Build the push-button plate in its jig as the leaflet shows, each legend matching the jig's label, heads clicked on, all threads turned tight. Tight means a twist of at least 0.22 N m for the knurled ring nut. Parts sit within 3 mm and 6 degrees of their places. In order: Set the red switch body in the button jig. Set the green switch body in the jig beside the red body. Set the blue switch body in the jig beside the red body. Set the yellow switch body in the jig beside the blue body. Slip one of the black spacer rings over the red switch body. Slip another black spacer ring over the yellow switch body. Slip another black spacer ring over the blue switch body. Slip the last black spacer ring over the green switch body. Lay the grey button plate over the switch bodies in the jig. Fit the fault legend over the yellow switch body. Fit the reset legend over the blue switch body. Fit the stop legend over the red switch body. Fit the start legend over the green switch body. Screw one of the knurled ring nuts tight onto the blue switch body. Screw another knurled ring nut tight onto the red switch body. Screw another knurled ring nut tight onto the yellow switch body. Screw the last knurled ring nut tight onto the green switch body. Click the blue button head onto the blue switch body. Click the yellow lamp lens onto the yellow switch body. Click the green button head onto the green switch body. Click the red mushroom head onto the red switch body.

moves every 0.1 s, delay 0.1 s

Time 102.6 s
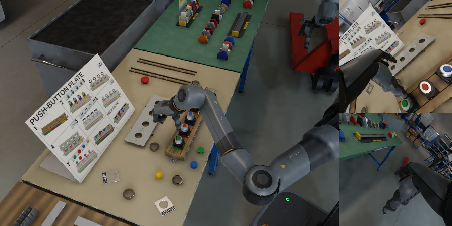C545 R669706585500600500513500599096t517487622i529606623m506607625r482607621e749644531 L496716458501600500588500452064t517509623i528400625m506456574r487460566e563687369

L464509551500491501500e482509565
L467518546500491502500e490508559
L477530531500492502500
L488537516501494501500
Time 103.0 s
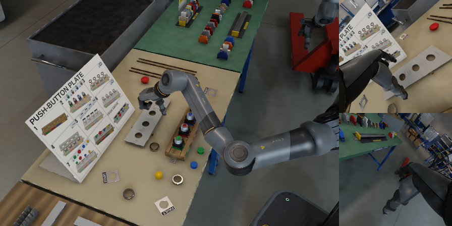C545 R669707586500600500513500599096t517487622i529606623m506607625r482607621e749644531 L481720478501600500593499463065t517509623i529399625m506456575r487460567e554691397

L495531505501496501500
L498521501
L500511499500499501500
L501505500
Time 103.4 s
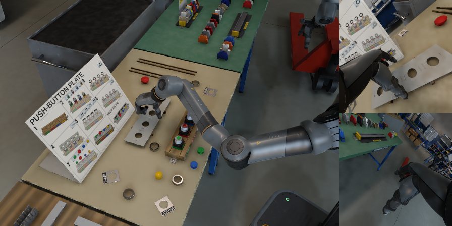C545 R669706585500600500513500599096t517487622i529606623m506607625r482607621e749644531 L477732483500600500595500469065t517509623i529399625m506456575r487460567e555696404

hold
L500500500
hold
hold
L502506498500499500500
